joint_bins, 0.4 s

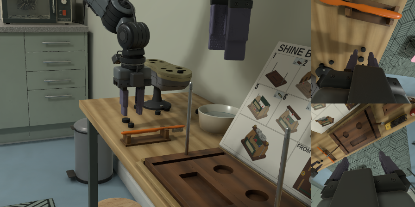R joints -20 6 -15 122 3 -101 13, 299 -179 292, 0 0 -100, 0 -100 0, 94. L joints -25 27 -26 89 -17 -53 -22, 166 245 51, 0 0 -100, -95 -32 0, 33. Torso joints 744. Base. Camera 137 -757 367, 9 96 -28, 100 -8 4

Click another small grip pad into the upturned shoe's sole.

128 128 128 128 128 128 128 255 130 127 126 122 130 131 126 90 128 128 128 128
